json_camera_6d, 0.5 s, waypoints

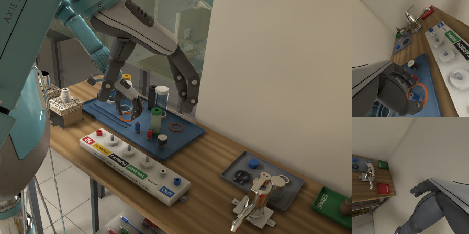R -43 -28 461, -10 84 53, 99 7 7, 96, tips 15 -12 123, 21 106 124, 4 106 125. L -183 -12 1233, -10 84 54, -96 -23 18, 39, tips 14 -20 124, 24 -72 126, 7 -76 126. Base. Camera 771, 10 -84 -53
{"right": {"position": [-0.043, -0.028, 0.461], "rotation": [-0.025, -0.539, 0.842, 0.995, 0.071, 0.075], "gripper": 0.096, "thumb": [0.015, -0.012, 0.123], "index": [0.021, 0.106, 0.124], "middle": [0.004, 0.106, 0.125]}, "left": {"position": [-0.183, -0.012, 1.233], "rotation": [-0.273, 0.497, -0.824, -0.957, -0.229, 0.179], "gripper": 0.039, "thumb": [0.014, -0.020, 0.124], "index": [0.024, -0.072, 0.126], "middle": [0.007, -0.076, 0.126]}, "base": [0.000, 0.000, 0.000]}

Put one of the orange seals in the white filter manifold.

{"right": {"position": [-0.043, -0.028, 0.461], "rotation": [-0.025, -0.539, 0.842, 0.995, 0.071, 0.075], "gripper": 0.096, "thumb": [0.015, -0.012, 0.123], "index": [0.021, 0.106, 0.124], "middle": [0.004, 0.106, 0.125]}, "left": {"position": [-0.207, 0.015, 1.189], "rotation": [-0.838, 0.217, -0.500, -0.536, -0.499, 0.682], "gripper": 0.025, "thumb": [0.016, -0.036, 0.121], "index": [0.023, -0.065, 0.124], "middle": [0.006, -0.067, 0.123]}, "base": [0.000, 0.000, 0.000]}
